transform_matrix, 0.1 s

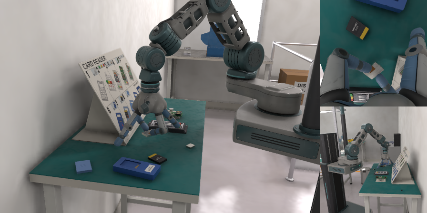R 393 306 31, 0 -2 -100, 94 -33 0, 21, tips 0 -20 127, 120 0 142, 0 20 128, -121 0 141. Base. Camera -94 1029 429, 50 -81 -32, -84 -54 3
matrix: 0.335 0.942 -0.001 0.393 0.942 -0.335 -0.017 0.306 -0.016 0.004 -1.000 0.031; gripper: 0.021; thumb: 0.000 -0.020 0.127; index: 0.120 0.000 0.142; middle: 0.000 0.020 0.128; ring: -0.121 0.000 0.141
base: 0.000 0.000 0.000

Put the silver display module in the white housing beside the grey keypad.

matrix: 0.036 0.999 0.000 0.416 0.998 -0.036 -0.047 0.250 -0.047 0.001 -0.999 0.042; gripper: 0.019; thumb: 0.000 -0.019 0.127; index: 0.118 0.000 0.142; middle: 0.000 0.019 0.127; ring: -0.120 0.000 0.142
